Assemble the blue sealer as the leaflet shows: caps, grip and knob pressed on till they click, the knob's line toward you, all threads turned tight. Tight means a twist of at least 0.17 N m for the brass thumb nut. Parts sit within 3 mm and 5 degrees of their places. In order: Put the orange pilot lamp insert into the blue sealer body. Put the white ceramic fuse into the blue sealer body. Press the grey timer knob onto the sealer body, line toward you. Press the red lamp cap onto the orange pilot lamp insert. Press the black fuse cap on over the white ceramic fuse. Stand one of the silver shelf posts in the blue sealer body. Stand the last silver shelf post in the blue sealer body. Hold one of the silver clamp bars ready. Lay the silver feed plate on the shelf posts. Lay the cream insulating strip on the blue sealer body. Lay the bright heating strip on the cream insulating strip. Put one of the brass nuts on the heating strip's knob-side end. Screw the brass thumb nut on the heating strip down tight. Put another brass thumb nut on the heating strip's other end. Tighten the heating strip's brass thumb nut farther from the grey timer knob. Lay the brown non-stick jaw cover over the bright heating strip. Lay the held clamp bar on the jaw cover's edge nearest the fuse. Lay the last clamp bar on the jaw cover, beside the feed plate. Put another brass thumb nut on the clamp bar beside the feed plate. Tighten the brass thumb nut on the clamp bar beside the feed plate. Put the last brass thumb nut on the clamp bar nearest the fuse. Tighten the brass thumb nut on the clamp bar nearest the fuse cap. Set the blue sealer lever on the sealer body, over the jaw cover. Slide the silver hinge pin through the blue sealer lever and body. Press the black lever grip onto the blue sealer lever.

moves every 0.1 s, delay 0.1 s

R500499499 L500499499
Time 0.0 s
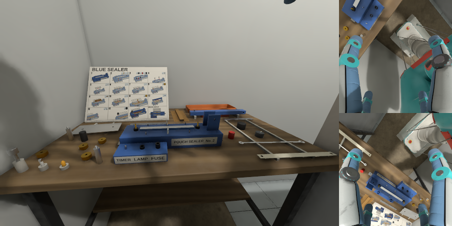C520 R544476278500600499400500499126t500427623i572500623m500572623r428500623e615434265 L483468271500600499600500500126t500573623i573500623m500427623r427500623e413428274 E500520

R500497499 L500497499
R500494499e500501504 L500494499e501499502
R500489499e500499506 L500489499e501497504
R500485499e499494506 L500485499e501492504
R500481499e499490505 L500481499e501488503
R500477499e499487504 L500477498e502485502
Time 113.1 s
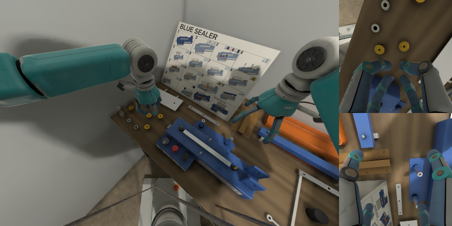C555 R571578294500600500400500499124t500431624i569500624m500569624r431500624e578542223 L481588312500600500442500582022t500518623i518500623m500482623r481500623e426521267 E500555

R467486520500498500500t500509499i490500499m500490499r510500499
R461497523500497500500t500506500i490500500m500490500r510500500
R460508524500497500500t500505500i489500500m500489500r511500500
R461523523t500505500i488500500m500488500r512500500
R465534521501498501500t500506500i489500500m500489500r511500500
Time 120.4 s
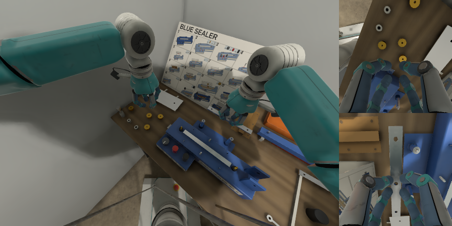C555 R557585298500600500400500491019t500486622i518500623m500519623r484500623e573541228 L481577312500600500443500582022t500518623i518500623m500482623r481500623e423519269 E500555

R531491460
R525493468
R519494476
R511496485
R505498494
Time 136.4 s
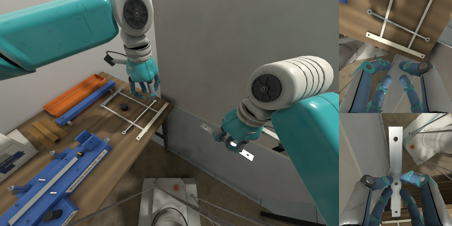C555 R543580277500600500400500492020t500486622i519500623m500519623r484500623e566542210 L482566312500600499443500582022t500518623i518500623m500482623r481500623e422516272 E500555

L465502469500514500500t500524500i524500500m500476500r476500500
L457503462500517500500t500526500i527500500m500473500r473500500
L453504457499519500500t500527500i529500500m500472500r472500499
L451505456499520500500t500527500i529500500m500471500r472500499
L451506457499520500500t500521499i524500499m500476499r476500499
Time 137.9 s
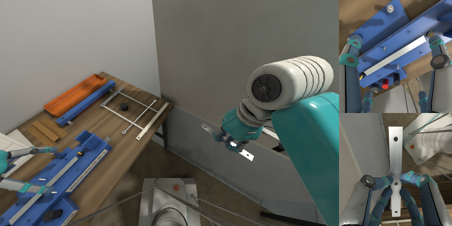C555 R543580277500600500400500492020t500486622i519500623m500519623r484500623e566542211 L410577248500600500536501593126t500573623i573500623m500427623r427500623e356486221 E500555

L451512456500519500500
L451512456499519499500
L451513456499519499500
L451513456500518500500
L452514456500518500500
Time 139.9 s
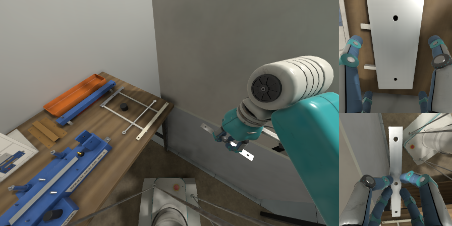C555 R543580277500600500400500492020t500486622i519500623m500519623r484500623e566542211 L349601195499600500593500536126t500572623i573500623m500427623r427500623e354476196 E500555

L500512500
L500506500
hold
hold
L500499500
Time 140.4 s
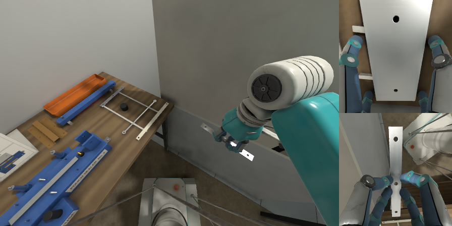C555 R543580277500600500400500492020t500486622i519500623m500519623r484500623e566542211 L349607195500600500593500536126t500572623i573500623m500427623r427500623e356482196 E500555

hold
L500500499
L499502498500501499500
L499502499
L500502499500500500500
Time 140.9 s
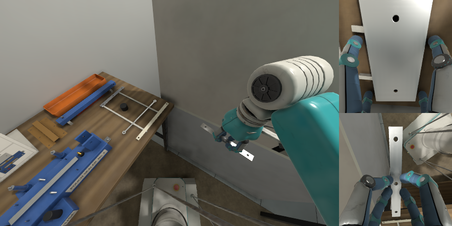C555 R543580277500600500400500492020t500486622i519500623m500519623r484500623e566542211 L349608195500600500594500535126t500572623i573500623m500427623r427500623e356482195 E500555

L501503500
L501503500
L500499500
hold
hold
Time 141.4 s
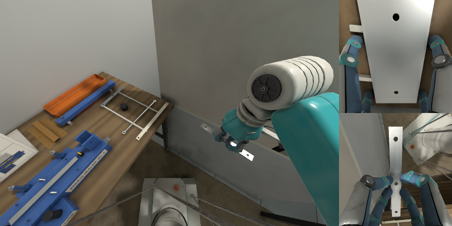C555 R543580277500600500400500492020t500486622i519500623m500519623r484500623e566542211 L348608195500600500594500535126t500573623i573500623m500427623r427500623e356483195 E500555

hold
hold
hold
L501497500
L502496500499499500500
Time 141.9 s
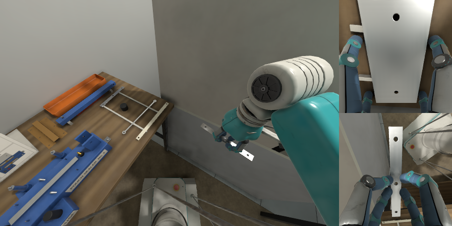C555 R543580277500600500400500492020t500486622i519500623m500519623r484500623e566542211 L348608195500600500594500535126t500573623i573500623m500427623r427500623e356483195 E500555

L501497499
hold
hold
hold
hold
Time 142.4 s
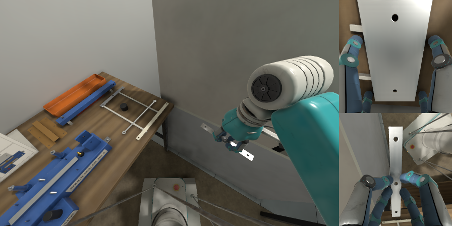C555 R543580277500600500400500492020t500486622i519500623m500519623r484500623e566542211 L349608195500600499593500536126t500573623i573500623m500427623r427500623e356482196 E500555

hold
L499498501
hold
hold
hold
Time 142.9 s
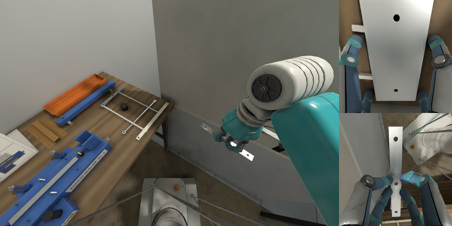C555 R543580277500600500400500492020t500486622i519500623m500519623r484500623e566542211 L349607195500600500593500536126t500573623i573500623m500427623r427500623e356482196 E500555

L501500499501500500500t500495500i495500500m500505500r506500500
hold
Lt500495500i495500500m500505500r505500500
Lt500496500i496500500m500504500r505500500
L500499500i495500500m500505500r505500500
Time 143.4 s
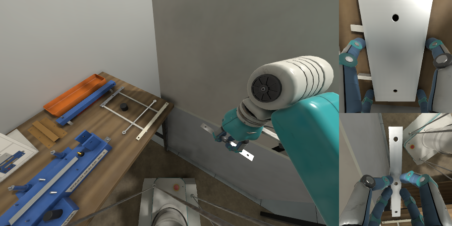C555 R543580278500600500400500492020t500486622i519500623m500519623r484500623e566542211 L349608195500600500593500536121t500567623i567500623m500433623r433500623e356482195 E500555

Lt500498500i496500500m500504500r505500500
Li501500500m500499500r499500500
Lt500497501i494500501m500506501r506500501
Lt500493502i487500502m500513502r514500502
Lt500489502i481500502m500519502r520500502
Li483500502r518500502
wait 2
L500489500
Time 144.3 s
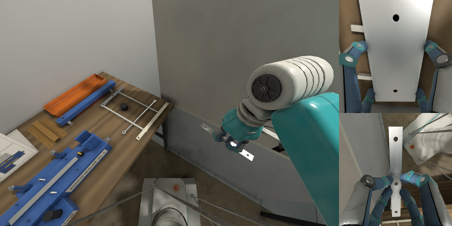C555 R543580277500600500400500492020t500486622i519500623m500519623r484500623e566542211 L349608195500600500593500536112t500563624i562500624m500437623r438500623e356482195 E500555

L501477502500498500500
L503466507500493500500
L508461513500488500500
L509466515500484500500
L510475515500480500500
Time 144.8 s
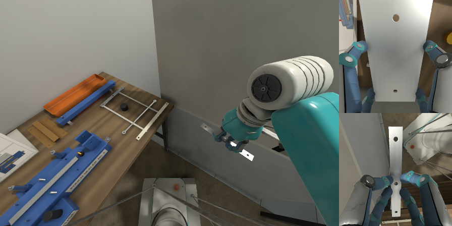C555 R543580277500600500400500492020t500486622i519500623m500519623r484500623e566542211 L351593198500600500588500547112t500563624i562500624m500437623r438500623e353470199 E500555

L511480517501475500500
L512481519501470500500
L513483521500466500500
L514484524500465500500
L516486526500465499500
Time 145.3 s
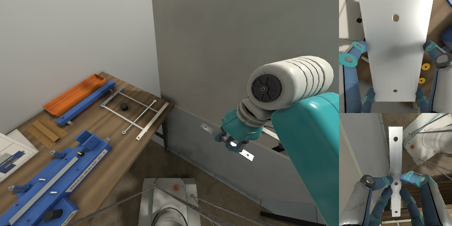C555 R543580277500600500400500492020t500486622i519500623m500519623r484500623e566542211 L358583210500600500546500589112t500563624i562500624m500437623r438500623e353457207 E500555

L518488526500465499500
L518490528501465500500
L518491528501465500500
L519492530500465500500
L519494530500465500500
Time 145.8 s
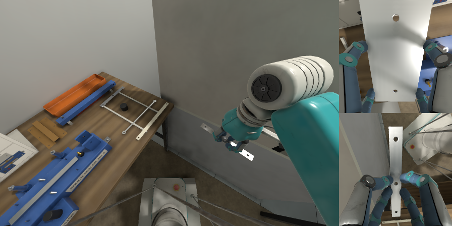C555 R543580277500600500400500492020t500486622i519500623m500519623r484500623e566542211 L368578225500600500482500598112t500563624i562500624m500437623r438500623e353455210 E500555

L520497530500465500500
L519499530500465500500
L519500530501465500500
L519501530501465500500
L519503528500465500500
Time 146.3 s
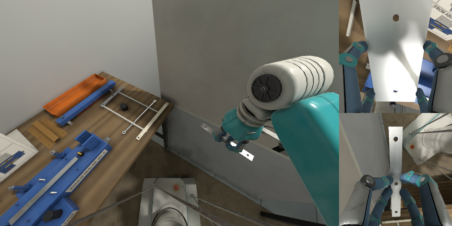C555 R543580277500600500400500492020t500486622i519500623m500519623r484500623e566542211 L377577239500600501430500571112t500563624i562500624m500437623r438500623e352461212 E500555

L518505528500465500500
L517507526500465500500
L516508525501465500500
L515508522501467500500
L512509519500471500500
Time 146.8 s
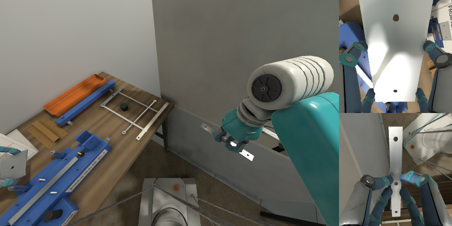C555 R543580277500600500400500492020t500486622i519500623m500519623r484500623e566542211 L387582254500600501400500509112t500563624i562500624m500437623r438500623e353478214 E500555

L513512519500477500500
L514516520500482500500
L512518518500487500500t500492501m499517502
L509517513500490500500
L505510506
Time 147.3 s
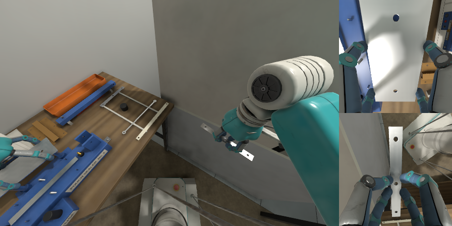C555 R543580277500600500400500492020t500486622i519500623m500519623r484500623e566542211 L393591264501600500403501477112t500563624i562500624m500437623r438500623e358494218 E500555

hold
hold
hold
L500499500500499500500m499517502
Lm499517502
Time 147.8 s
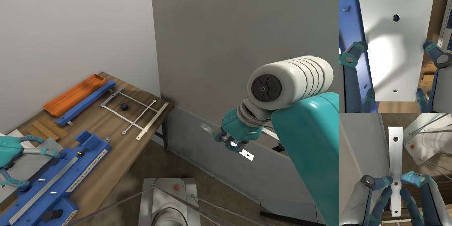C555 R543580277500600500400500492020t500486622i519500623m500519623r484500623e566542211 L394592264501600500403501475112t500563624i562500624m500437623r438500623e359495218 E500555

L501500498m499517502
L502501497500499500500m499517502
L502502497m499517502
L501503498m499517502
L501504499m499517502
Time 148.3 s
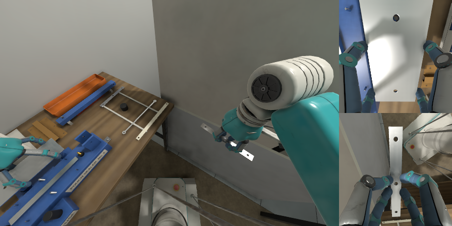C555 R543580277500600500400500492020t500486622i519500623m500519623r484500623e566542211 L394593264501600500403501474112t500563624i562500624m500437623r438500623e359496218 E500555

L501504500m499517502
L500503500m498517502
L500503500i484501502m498517502
L500504500i484501502m498517502
L500498499i484501502m498517502r517501502
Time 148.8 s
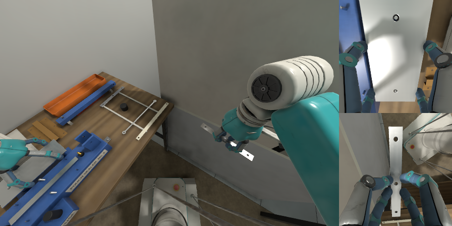C555 R543580278500600500400500492020t500486622i519500623m500519623r484500623e566542211 L394595264501600500403501474112t500563624i562500624m500437623r438500623e360498218 E500555

L500498499i484501502m498517502r517501502
Li484501502m498517502r518501502
Li484501502m498517502r518501502
Li484501502m498517502r517501502
Li484501502m498517502r517501502
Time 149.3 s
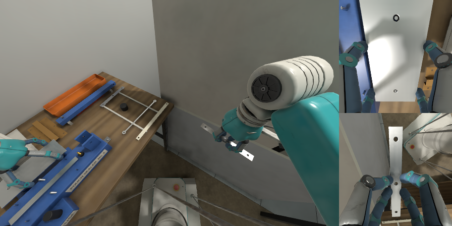C555 R543580277500600500400500492020t500486622i519500623m500519623r484500623e566542211 L394595264501600500403501474112t500563624i562500624m500437623r438500623e360497218 E500555

L500499500t500494501i489501502m499512502r512501502
Lt500498501i497500501m500503501r504500501
L500498500t500501500i501500500m500499500r499500500
Lt500502500i502500500m500498500r498500500
Lt500502500i502500500m500498500r498500500
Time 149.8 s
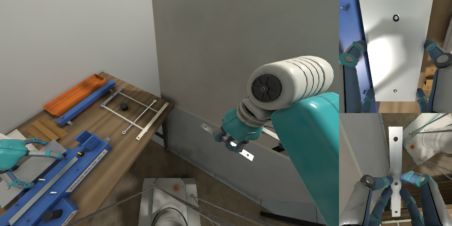C555 R543580277500600500400500492020t500486622i519500623m500519623r484500623e566542211 L394595264501600500403501474116t500565624i564500624m500436623r436500623e360497218 E500555

hold
hold
Lr499500500
Li501500500
L500496499t500495500i496500500m500505500r505500500
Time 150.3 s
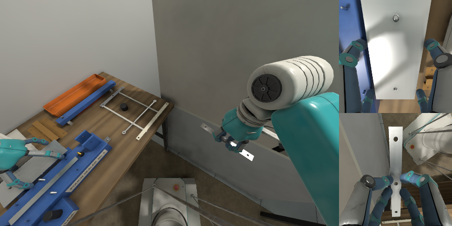C555 R543580277500600500400500492020t500486622i519500623m500519623r484500623e566542211 L394595264501600500403501474119t500566624i566500624m500434623r434500623e360497218 E500555

L501488500500499500500t500488500i489500500m500511500r512500500
L503478502500498500500m500511500r512500500
L510468506500496500500t500492499i490500499m500511500r511500500
L519462511500492500500t500496500i490500500m500511500r511500500
L531462518500483500500t500496500i489500500m500511500r512500500
